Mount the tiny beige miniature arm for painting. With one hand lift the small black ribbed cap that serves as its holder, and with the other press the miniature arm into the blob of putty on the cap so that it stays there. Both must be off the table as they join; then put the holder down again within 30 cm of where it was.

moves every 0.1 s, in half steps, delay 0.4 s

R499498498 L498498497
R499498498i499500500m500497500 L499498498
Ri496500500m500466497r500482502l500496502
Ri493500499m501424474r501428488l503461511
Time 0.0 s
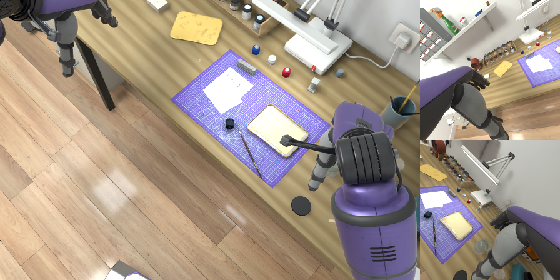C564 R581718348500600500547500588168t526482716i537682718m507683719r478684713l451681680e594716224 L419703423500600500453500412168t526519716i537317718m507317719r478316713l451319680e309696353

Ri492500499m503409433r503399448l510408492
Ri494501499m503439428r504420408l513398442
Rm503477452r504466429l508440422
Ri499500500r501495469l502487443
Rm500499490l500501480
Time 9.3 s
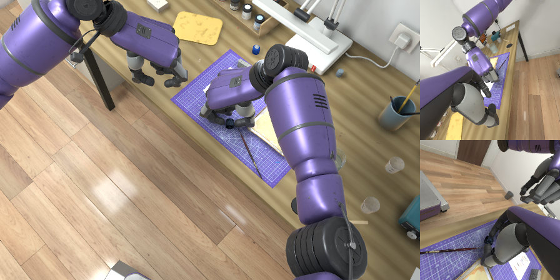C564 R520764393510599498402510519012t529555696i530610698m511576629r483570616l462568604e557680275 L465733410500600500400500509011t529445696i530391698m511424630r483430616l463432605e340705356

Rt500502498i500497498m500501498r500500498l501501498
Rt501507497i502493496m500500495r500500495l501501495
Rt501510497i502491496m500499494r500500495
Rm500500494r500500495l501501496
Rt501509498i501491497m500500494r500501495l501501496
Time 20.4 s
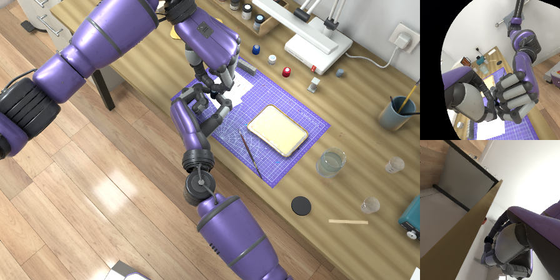C564 R508744411558500582418500558008t530558695i531605698m511579609r482575598l461573589e560739231 L507738411511599491419514557000t529430695i532409698m512422613r482426601l462428592e392687359

Ll501500501
L499498494
L499498494
hold
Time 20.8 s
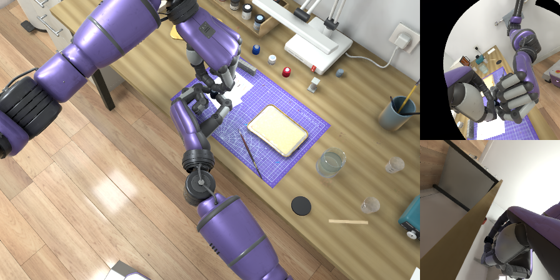C564 R508744411558500582418500558008t530558695i531605698m511579609r482575598l461573589e560739231 L507738411510599491419513557000t529430695i532409698m512422613r482426601l462428592e393687359

hold
L500500496
hold
L498502497
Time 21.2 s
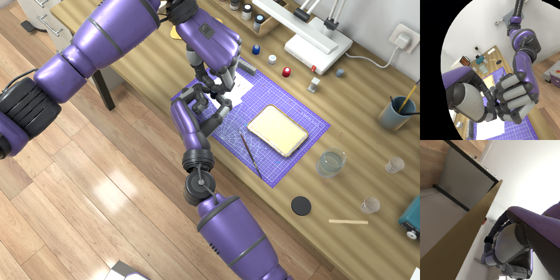C564 R508744411558500582418500558008t530558695i531605698m511579609r482575598l461573589e560739231 L507739411510599491419513557000t529430695i532409698m512422613r482426601l462428592e392687358

L498502497
hold
hold
Ll501500500
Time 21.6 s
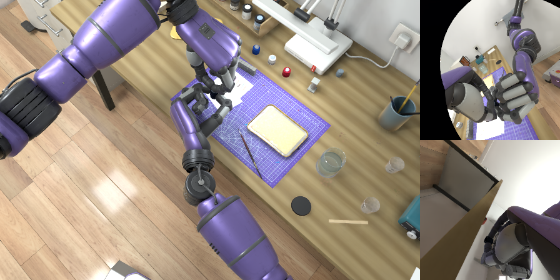C564 R508744411558500582418500558008t530558695i531605698m511579609r482575598l461573589e560739231 L507739410510599491419513557000t529430695i532409698m512422613r482426601l462428592e392687358

Lt500497499
Lt500496498i501505497m499500499l501500499
L498502497i501506497m500499498r500499498l500499498
L498504497t500495498r500499497
L498506497t500494498i501507496m500499498
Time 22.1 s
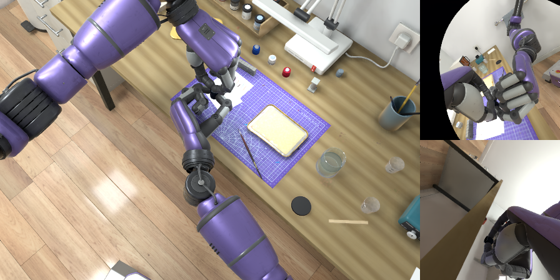C564 R508744411558500582418500558008t530558695i531605698m511579609r482575598l461573589e560739231 L507739410510599491419513557000t529430695i532409698m512422613r482426601l462428592e392688358

L498506497l501500499
Li501508496r500499499
L498504497m500500499
L498502497
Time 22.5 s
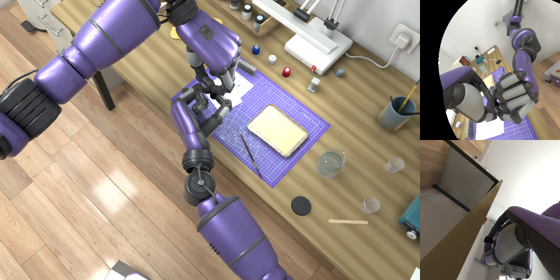C564 R508744411558500582418500558008t530558695i531605698m511579609r482575598l461573589e560739231 L507740410510599491419513557000t529430695i532409698m512421611r482425599l461427590e392688358

L498498497
L498496497
L498496497
L498496497
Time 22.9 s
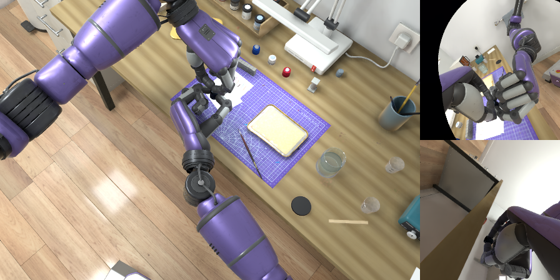C564 R508744411558500582418500558008t531558695i531605698m511579609r482575598l461573589e560739231 L507740410510599491419513557000t528429695i532409698m512421610r483425598l461427589e392688358

R499498498
hold
Rt501510497i502489495r500501499
Lt500496499i501505497
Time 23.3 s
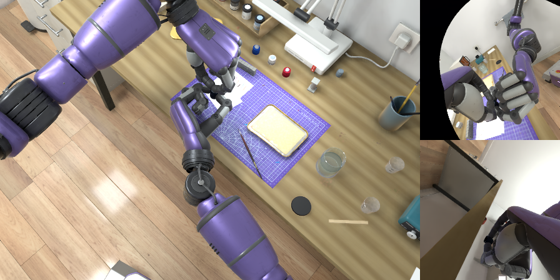C564 R508744411558500582418500558008t531558695i531605698m511579609r482575598l461573589e560739231 L507739410510599491419513557000t528430695i532410698m512421610r483425598l461427589e392688358

Lt500499500i500502499
L498498497t500501500i500499500l500500501
Lt500502500i500498500l500500501
Lt500504500i499496500l501500500
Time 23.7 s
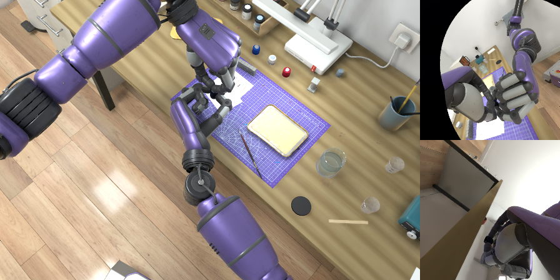C564 R508744412558500582418500558008t531558695i531605698m511579609r482575598l461573589e560739231 L507739410510599491419513557000t528429695i532410698m512421610r483425598l461427589e392688358

Lt500505500i499495500l501500500
Lt500512501i498486500m500502508r500504505l501503506
Lt501512501i498486500m500502507r500505507l500501506
Lt501507500m499502513r500503510l502504507
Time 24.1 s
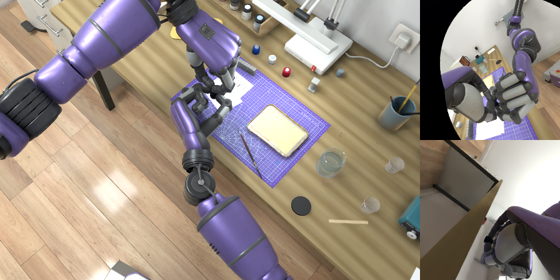C564 R508744411558500582418500558008t531558696i531605698m511579609r483575598l461573589e560739231 L507740410510599491419513557000t528431695i532408698m512421610r482425598l461427590e392688358

Lm499500508l502504506
Lm500498507r500500504l502502505
Lm500500504r500500504l501500503
Lm500500504r500500504l501500503
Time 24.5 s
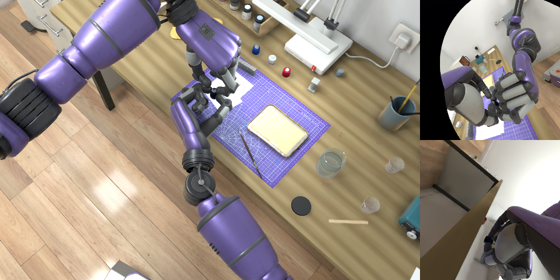C564 R508744411558500582418500558008t531558696i531605698m511579609r483575598l461573589e560739231 L507740410510599491419513557010t529444696i530392698m511424619r483430606l461430596e392688358

Lm500500503r500500504l500500503
L498496497m500500503r500500503l500499502
L498490497
L497480499
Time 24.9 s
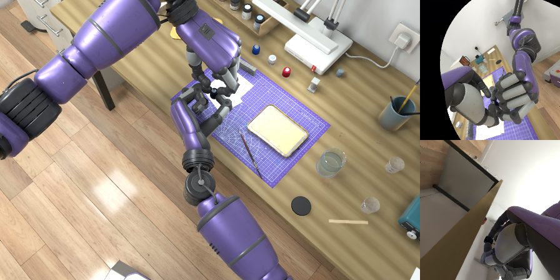C564 R508744411558500582418500558008t531558696i531605698m511579609r483575598l461573589e560739231 L507740410510599491419513557011t529444695i530391699m511424627r483430613l463433602e392688358

L496470500
L492464502
L483466510e522454506
L473468521e519448509
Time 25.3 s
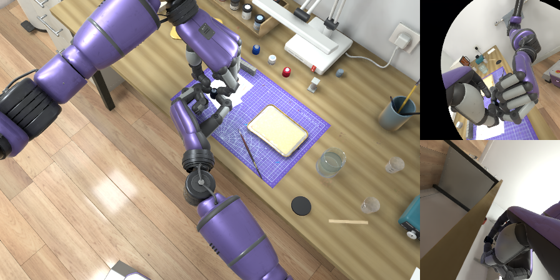C564 R508744412558500582418500558008t531558696i531605698m511579609r483575598l461573589e560739231 L507738411510599491419513557011t529444695i530391699m511424629r483430615l462432604e392687358

L462468534
L456468540
L457470537
L460474531
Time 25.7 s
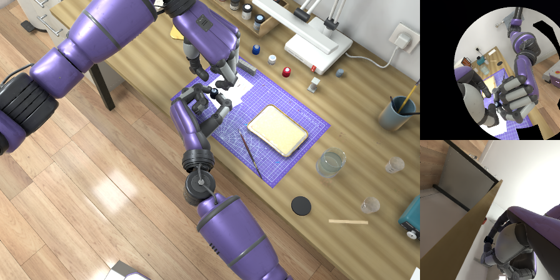C564 R508744411558500582418500558008t531558696i531605698m511579609r483575598l461573589e560738231 L504731413510599491419513557011t529444695i530391699m511424629r483430616l462432604e390683361

L473480521
L481488511
L492494502
hold
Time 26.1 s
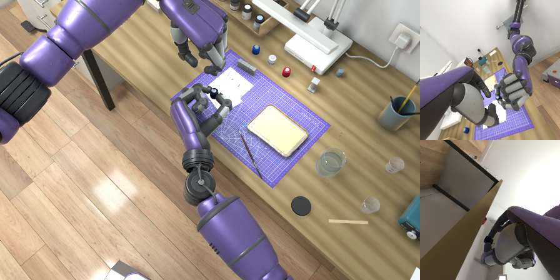C564 R508744411558500582418500558008t531558696i531605698m511579609r483575598l461573589e560739231 L495725422511599490419514557010t529444695i530391699m511424629r483430616l462432604e388676363

hold
hold
hold
hold
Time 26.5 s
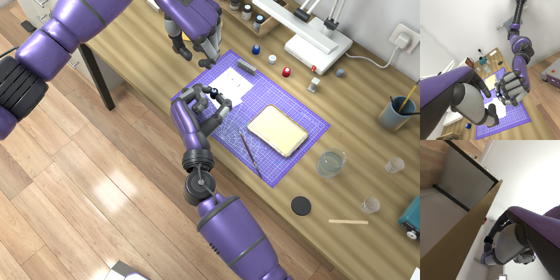C564 R508744411558500582418500558008t531558696i531605698m511579609r483575598l461573589e560739231 L493724424510599490419514557011t529444695i530391699m511424629r483430616l462432604e388674364

hold
L500498496
hold
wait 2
R494504494498500501500t500508498i501491496
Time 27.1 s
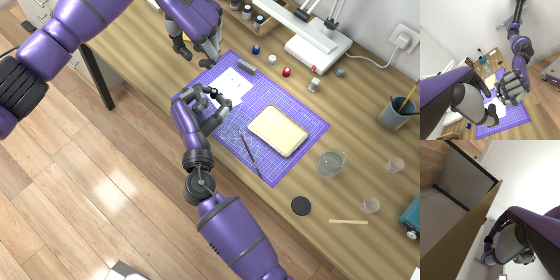C564 R508744411558500582418500558008t531558696i531605698m511579609r483575598l461573589e560739231 L493724424510599491419513557011t529444695i530391699m511424629r483430616l462432604e389674364

R491510489498500504500t500506498i501492496
R484520481495500508500t500505498i501493497
R479530475493500511500i501494497
R474534471491500512500t500505499i501495498
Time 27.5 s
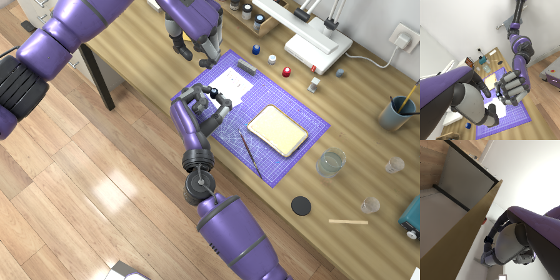C564 R508744411558500582418500558008t531558696i531605698m511579609r483575598l461573589e560739231 L493724424510599491419513557011t529444695i530391699m511424629r483430616l462432604e389674364

R474536471491500512500
R480530477493500509500t500504499
R484524484495500508500
R489520490i501496498
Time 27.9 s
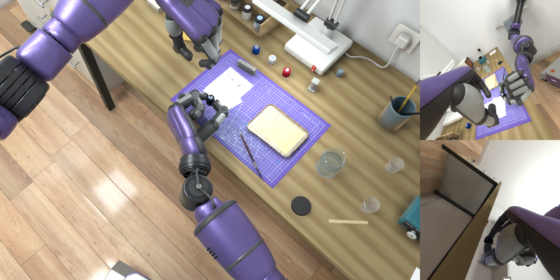C564 R503751407557509582418497557009t530557696i530605697m511579609r483575598l461573589e559741229 L493724424510599491419513557011t529444695i530391699m511424629r483430616l462432604e389674364

R494518494
R498514497
R499508498
R498504497
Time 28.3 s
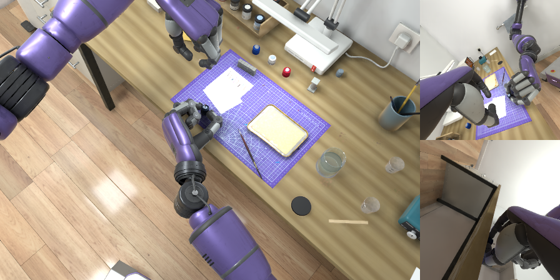C564 R500758403556516581418494558009t530556696i531605697m511579609r483575598l461573589e557744226 L493724424510599491419513557011t529444695i530391699m511424629r483430616l462432604e389674364

R499504494
hold
hold
hold
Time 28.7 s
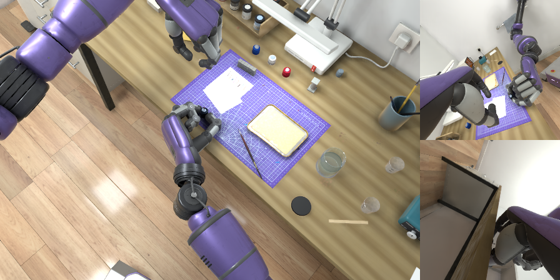C564 R500760403556515581418494558009t530556696i531605697m511579609r483575598l461573589e556745225 L493724424510599491419513557011t529444695i530391699m511424629r483430616l462432604e389674364

Rt500503499i500497499
Rt500501500i500499500
Rt500499500i500501500
Rt500498500i500502500
Rt500496500i500503500
Rt501495500i500504500
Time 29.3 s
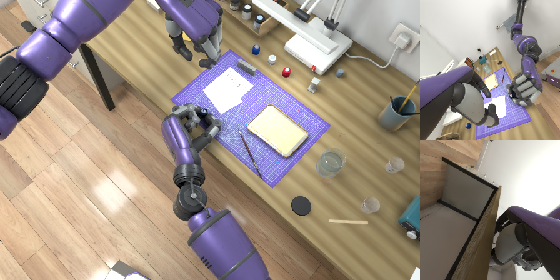C564 R500761402556515581418494558010t530556696i530606697m511579609r483575598l461573589e556745225 L493724424510599491419513557011t529444695i530391699m511424629r483430616l462432604e389674364

Rt500489500i499510500m500498509r500496505l501497506
Rt499489500m500496513r500496511l501498505
Rt499490501i499505500m500497513r500496511l501497510
Rt499495500m500500510r500499504l500499506
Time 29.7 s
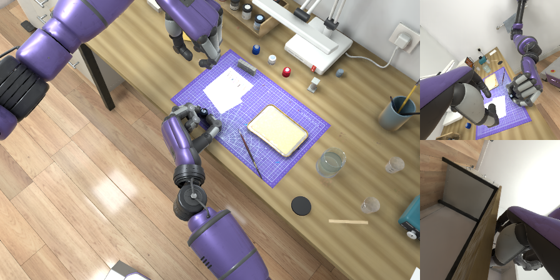C564 R500761402556516581418494558015t530553696i530610698m511579609r483575598l461573589e556745225 L493724424510599491419513557011t529444695i530391699m511424629r483430616l462432604e389674364

Rm499501507r500500504l500500505
Rt500501500r500500504l501500503
Rt500504500l501500503
Rm500500501r500500504
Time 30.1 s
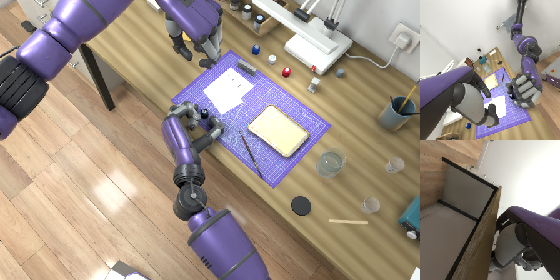C564 R500761402556516581418495558028t529542696i529618698m511575624r483570609l462569598e556745225 L493724424510599491419513557011t529444695i530391699m511424629r483430616l462432604e389674364

R499496498t500503500l501499502 Li500501499m499500501
R498488497
R497478495l501499501e507484517 Li501501499
R492468491498500501500e515478521
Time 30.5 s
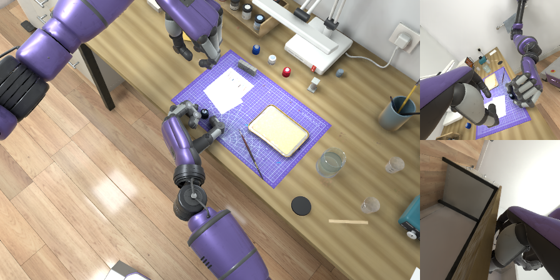C564 R500761402556516581418495558027t528543696i529618698m510576629r483570613l462570602e556745225 L493724424510599491419513557011t529444695i530391699m511424629r483430616l462432604e389674364

R489460486494500501500e518476522
R479450473485500506500e524468530
R469442460480500509500
R466442455476500510500
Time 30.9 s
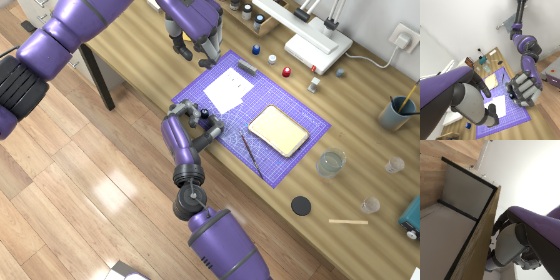C564 R499757402556516581418494557025t528545696i529618698m511576630r483570616l463568604e558743226 L493724424510599491419513557010t529444695i531391698m510424630r483430616l462432604e389674364

R467452457477500509500
R477464469483502507500
R486478480489502504500
R493488492
